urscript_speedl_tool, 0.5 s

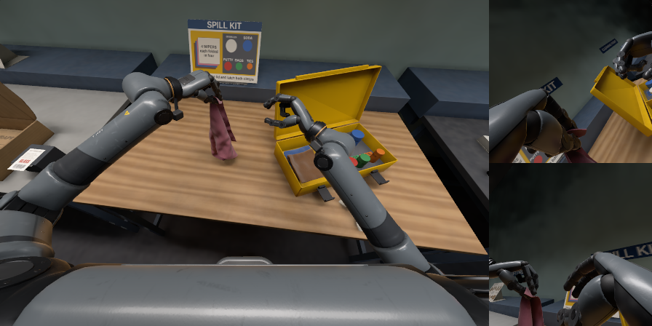R 77 328 420, -86 37 36, 2 -67 74, 27, tips 16 25 123, 25 69 125, 6 68 125, -13 40 67. L -93 325 493, 41 82 41, -59 58 -57, 0, tips 17 -38 125, 24 -53 126, 6 -52 125, -14 -43 56. Base. Head 0 55. Camera 656, 0 82 57, 100 0 0

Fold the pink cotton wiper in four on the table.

speedl(in_tool([-0.037, -0.037, 0.024, -0.31, 0.02, 0.49]), a=5) # right
rq_move(183) # right
set_thumb([0.000, 0.000, 0.000]) # right
set_index([0.000, 0.000, 0.000]) # right
set_middle([0.000, 0.000, 0.000]) # right
set_ring([0.000, 0.000, 0.000]) # right
speedl(in_tool([-0.042, -0.053, -0.136, 0.10, -0.20, -0.25]), a=5) # left
rq_move(255) # left
set_thumb([0.000, 0.000, 0.000]) # left
set_index([0.000, 0.000, 0.000]) # left
set_middle([0.000, 0.000, 0.000]) # left
set_ring([0.000, 0.000, 0.000]) # left
set_base([0.000, 0.000, 0.000])
set_head([0.00, 0.00])
